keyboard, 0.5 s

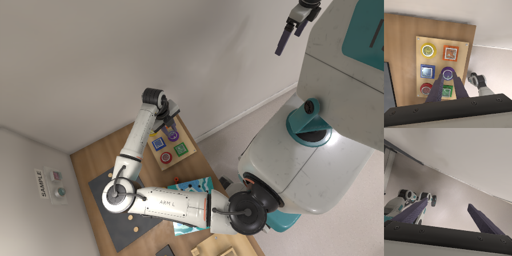R 360 612 634, 0 100 0, 70 0 71, 128. L -144 778 316, 5 100 -4, 71 0 70, 28. Base. Camera 835, -6 92 39, 100 6 0

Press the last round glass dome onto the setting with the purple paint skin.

L> d5 f17 s5 x8
